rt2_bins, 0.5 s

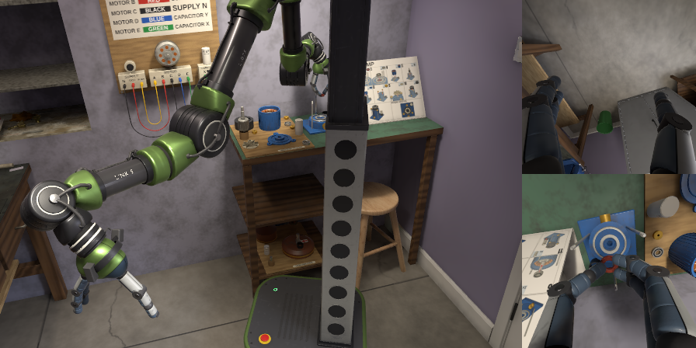R -3 -663 176, 0 0 -100, 94 35 0, 9, tips 0 -13 144, 12 13 146, -12 13 147. L 298 723 209, 0 0 -100, -100 0 0, 126, tips 0 75 145, 12 -74 147, -12 -74 147. Base. Camera -110 1235 806, 19 -85 -49, -98 -19 -5

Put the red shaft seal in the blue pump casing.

0 129 129 73 128 128 128 255 128 128 128 128 128 128 128 128 128 128 128 128 128 128 128 0 128 128 128 128 128 128 128 128 128 128 128 128
